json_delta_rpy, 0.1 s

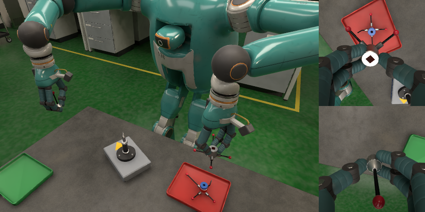R 581 -157 206, 0 0 -100, 90 44 0, 10, tips 0 -14 145, 12 14 146, -12 13 146. L 452 342 208, 1 0 -100, 93 -38 0, 14, tips 0 16 145, 12 -15 146, -12 -15 146. Base. Camera 831 455 613, -64 -49 -59, -60 80 -1

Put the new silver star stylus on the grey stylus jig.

{"right": {"grip": 0.00}, "left": {"position": {"x": 1.8, "y": -12.3, "z": -1.2}, "rotation": {"roll": 0.0, "pitch": 0.0, "yaw": 2.0}, "grip": 0.00}, "base": {"forward": -0.1, "left": 0.3, "turn_left": 0.0}}
